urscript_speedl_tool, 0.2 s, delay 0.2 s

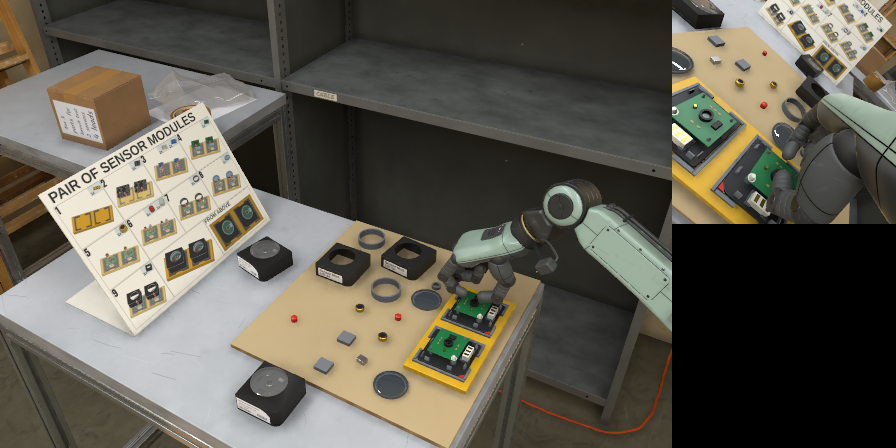R 219 778 856, -3 100 2, -91 -4 42, 7, tips 22 38 128, 24 74 131, 8 53 81, -13 50 72. Base. Camera 829, -2 58 82, 100 3 0

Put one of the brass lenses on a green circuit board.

speedl(in_tool([0.104, 0.145, 0.003, 0.04, 0.02, -0.63]), a=5)
rq_move(240)
set_thumb([0.000, 0.000, 0.000])
set_index([-0.005, -0.001, 0.000])
set_middle([0.000, -0.003, 0.006])
set_ring([0.000, 0.000, 0.000])
set_base([0.000, 0.000, 0.00])
